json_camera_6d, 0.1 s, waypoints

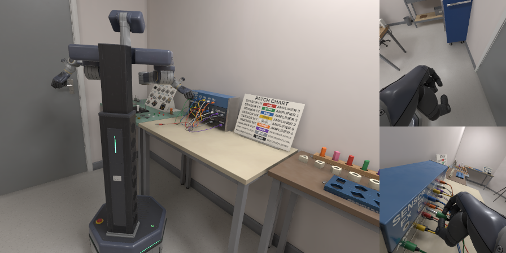R 14 -223 1693, 41 84 35, 65 1 -76, 1, tips 19 35 106, 19 57 107, 6 45 63, -10 43 56, -22 42 51. L -992 -294 1536, -31 73 61, 54 -39 75, 11, tips 17 -28 107, 17 -66 107, 6 -43 74, -10 -41 66, -22 -39 59. Base. Camera 496, 6 -95 -30
{"right": {"position": [0.014, -0.223, 1.693], "rotation": [0.642, -0.538, 0.546, 0.651, 0.006, -0.759], "gripper": 0.001, "thumb": [0.019, 0.035, 0.106], "index": [0.019, 0.057, 0.107], "middle": [0.006, 0.045, 0.063], "ring": [-0.010, 0.043, 0.056], "little": [-0.022, 0.042, 0.051]}, "left": {"position": [-0.992, -0.294, 1.536], "rotation": [-0.780, -0.563, 0.274, 0.541, -0.386, 0.747], "gripper": 0.011, "thumb": [0.017, -0.028, 0.107], "index": [0.017, -0.066, 0.107], "middle": [0.006, -0.043, 0.074], "ring": [-0.010, -0.041, 0.066], "little": [-0.022, -0.039, 0.059]}, "base": [0.000, 0.000, 0.000]}

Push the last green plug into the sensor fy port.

{"right": {"position": [0.019, -0.223, 1.698], "rotation": [0.636, -0.540, 0.550, 0.657, 0.005, -0.754], "gripper": 0.000, "thumb": [0.021, 0.049, 0.099], "index": [0.021, 0.045, 0.100], "middle": [0.007, 0.045, 0.062], "ring": [-0.010, 0.043, 0.055], "little": [-0.021, 0.042, 0.051]}, "left": {"position": [-0.993, -0.294, 1.535], "rotation": [-0.780, -0.563, 0.273, 0.541, -0.387, 0.747], "gripper": 0.011, "thumb": [0.017, -0.028, 0.107], "index": [0.017, -0.066, 0.107], "middle": [0.006, -0.044, 0.075], "ring": [-0.010, -0.041, 0.065], "little": [-0.022, -0.039, 0.059]}, "base": [0.000, 0.000, 0.000]}
